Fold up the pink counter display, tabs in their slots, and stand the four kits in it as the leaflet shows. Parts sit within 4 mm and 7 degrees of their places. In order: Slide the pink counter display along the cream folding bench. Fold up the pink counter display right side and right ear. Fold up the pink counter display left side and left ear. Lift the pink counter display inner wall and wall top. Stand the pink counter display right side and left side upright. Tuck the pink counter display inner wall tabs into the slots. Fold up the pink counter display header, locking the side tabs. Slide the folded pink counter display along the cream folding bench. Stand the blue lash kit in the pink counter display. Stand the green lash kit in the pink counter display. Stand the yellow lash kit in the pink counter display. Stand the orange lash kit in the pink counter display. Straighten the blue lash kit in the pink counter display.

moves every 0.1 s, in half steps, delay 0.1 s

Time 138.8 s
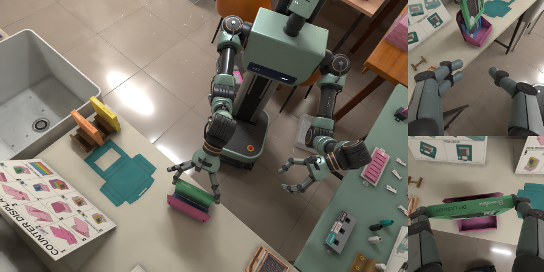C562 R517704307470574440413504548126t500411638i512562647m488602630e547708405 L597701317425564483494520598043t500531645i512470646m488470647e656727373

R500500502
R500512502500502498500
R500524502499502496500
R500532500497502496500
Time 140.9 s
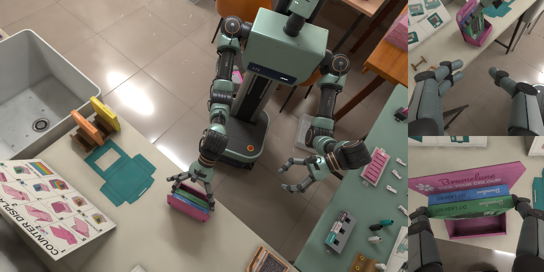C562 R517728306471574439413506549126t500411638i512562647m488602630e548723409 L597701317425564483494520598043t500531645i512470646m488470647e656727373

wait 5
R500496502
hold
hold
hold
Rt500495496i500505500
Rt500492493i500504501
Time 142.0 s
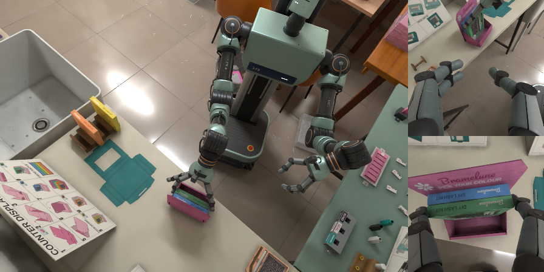C562 R517728306471574439413506549126t500411638i512562647m488602630e548723409 L597701317425564483494520598043t500531645i512470646m488470647e656727373

Rt500489490i500502501
Rt500495496i500505500
Rt500501501i500508498
Rt500505504i500510497
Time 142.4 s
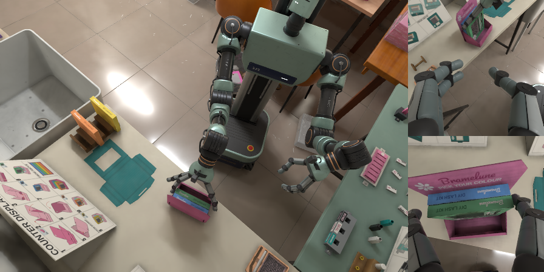C562 R517728306471574439413506549126t500402630i512566648m488602630e548723409 L597701317425564483494520598043t500531645i512470646m488470647e656727373

Ri500510497
hold
Rt500501501
hold
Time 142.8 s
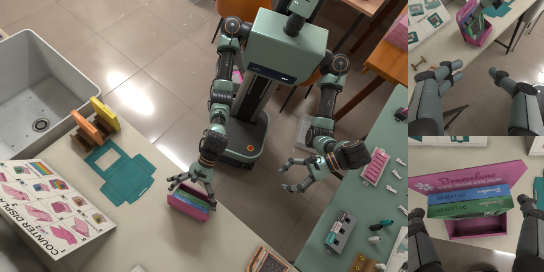C562 R517728306471574439413506549126t500406634i512578645m488602630e548723409 L597701317425564483494520598043t500531645i512470646m488470647e656727373

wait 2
R502476502
R501456504
R483444517
R456446530500502500500
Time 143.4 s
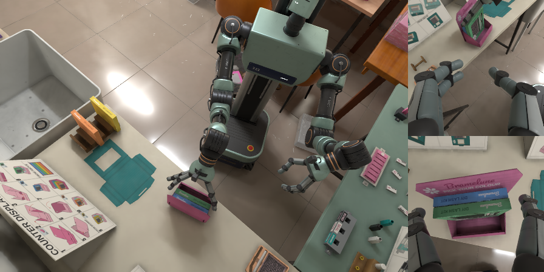C562 R517723306471574439413506549126t500407634i512579645m488602630e548720408 L597701317425564483494520598043t500531645i512470646m488470647e656727373

R423458546500506500500
R397474559502508500500
R389480562502508500500
R387480564500508500500
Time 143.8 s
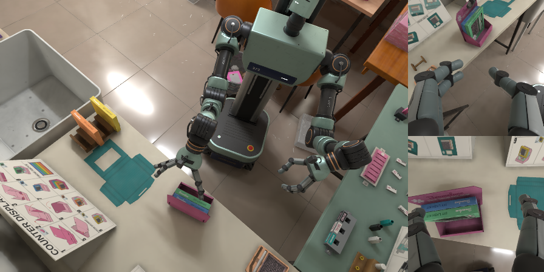C562 R501715315469574441415506552126t500407634i512579645m488602630e538719410 L597701317425564483494520598043t500531645i512470646m488470647e656727373

R393482571500508500500
R398486577500506500500
R404490588500506500500
R413494594500508500500
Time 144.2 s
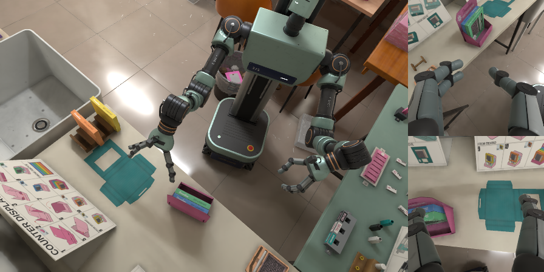C562 R474711332466574443418506557126t500407634i512579645m488602630e516722421 L597701317425564483494520598043t500531645i512470646m488470647e656727373

R418498602500508502500
R421500605500506502500
R422500603500506500500
R422500603502508500500
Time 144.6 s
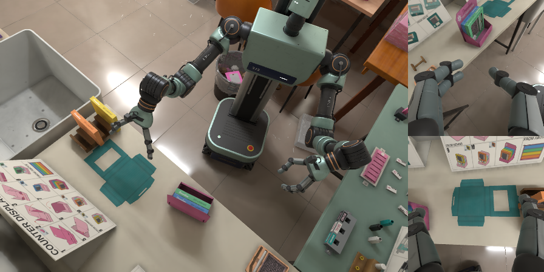C562 R458711351462574444421506561126t500407634i512579645m488602630e503725434 L597701317425564483494520598043t500531645i512470646m488470647e656727373

R423500605502508500500
R425502604500506500500
R423500607500506500500
R424500602500506500500
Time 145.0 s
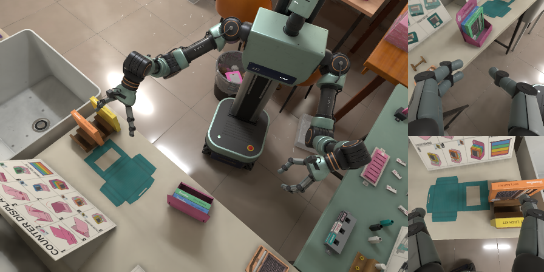C562 R440712374459574447424505565126t500407634i512579645m488602630e487723458 L597701317425564483494520598043t500531645i512470646m488470647e656727373

R435506591500506500500
R446514576
R471524544500502500500
R491532518
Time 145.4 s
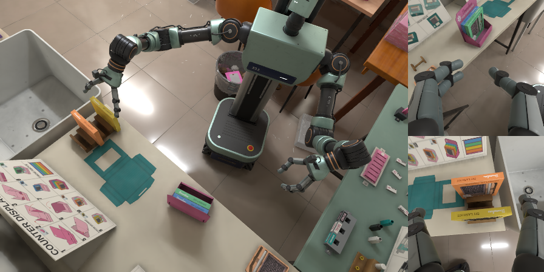C562 R425714394457574448427505568126t500407634i512579645m488602630e479711486 L597701317425564483494520598043t500531645i512470646m488470647e656727373

R503522504
hold
R502496502
hold
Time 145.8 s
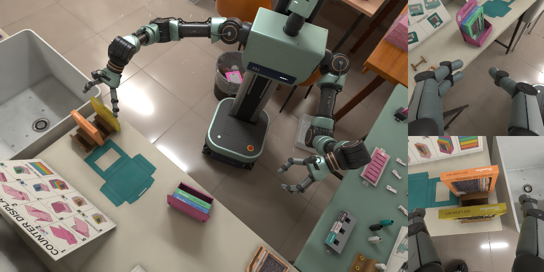C562 R424719395457574449427505568126t500407634i512579645m488602630e479708492 L597701317426564483494520598043t500531645i512470646m488470647e656727373

hold
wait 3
R505498503
hold
hold
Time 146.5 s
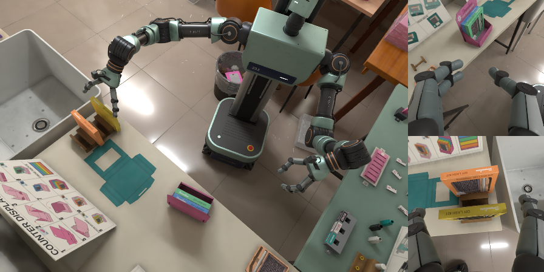C562 R424719395457574449427505568126t500407634i512579645m488602630e479708492 L597701317426564483494520598043t500531645i512470646m488470647e655727373

hold
R504508501
R506520501500502500500
R507524503
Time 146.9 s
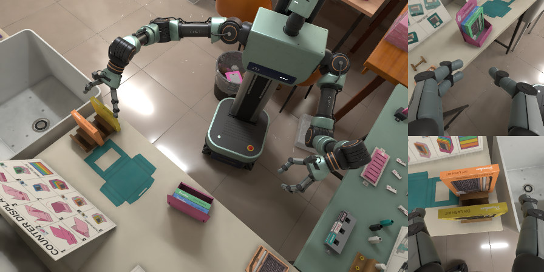C562 R424721395457574449428505569126t500407634i512579645m488602630e479708493 L597701317426564483494520598043t500531645i512470646m488470647e655727373

R507522503
R505522503
R503520504
R502512502
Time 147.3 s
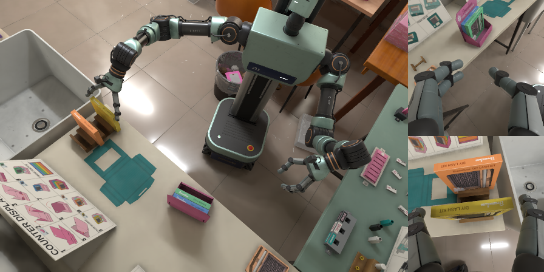C562 R425726395457574449428505569126t500407634i512579645m488602630e479707495 L597701317425564483494520598043t500531645i512470646m488470647e655727373

hold
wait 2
Rt500504503i500497500
Ri500492503
Ri500492503
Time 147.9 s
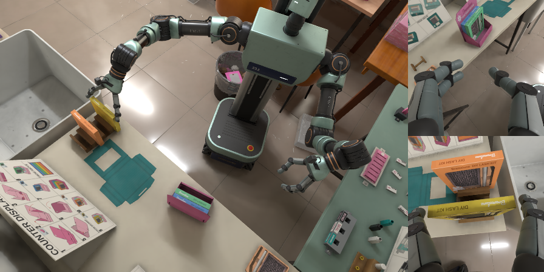C562 R425727395457574449428505569126t500408635i512577645m488602630e479707496 L597701317426564483494520598043t500531645i512470646m488470647e655727373

Ri500491503
Rt500501501
Ri500495501
Ri500495500
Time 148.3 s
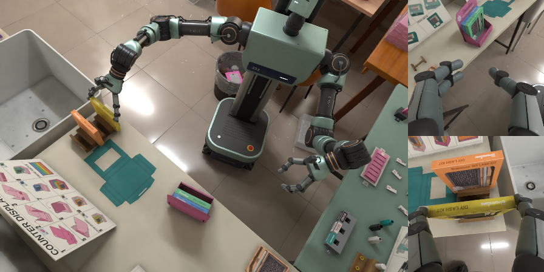C562 R425727395457574449428505569126t500410637i512569648m488602630e479707496 L597701317426564483494520598043t500531645i512470646m488470647e655727373

Ri500495500
hold
Ri500494500
Rt500501501i500492501
Ri500492501
